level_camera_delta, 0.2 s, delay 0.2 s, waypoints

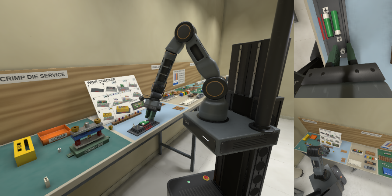R 6 329 769, -30 90 -32, -74 -1 67, 22. Base. Camera 366, -1 26 97, 100 3 0

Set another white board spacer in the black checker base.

R500484501500500499500 B500500500
